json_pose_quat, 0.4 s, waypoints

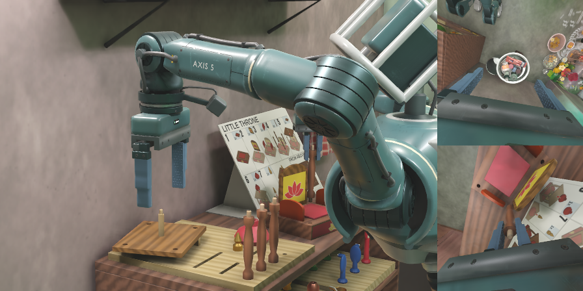R 377 -641 957, 1 1 -100, 90 43 1, 23. L 357 381 1113, 0 0 -100, 0 100 0, 110. Base. Camera -118 1357 1403, 36 -91 -20, -93 -37 0
{"right": {"position": [0.377, -0.641, 0.957], "rotation": [0.001, 0.536, 0.845, 0.006], "gripper": 0.023}, "left": {"position": [0.357, 0.381, 1.113], "rotation": [0.000, 0.000, 1.000, 0.000], "gripper": 0.110}, "base": [0.000, 0.000, 0.000]}

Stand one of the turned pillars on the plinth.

{"right": {"position": [0.377, -0.641, 0.938], "gripper": 0.000}}
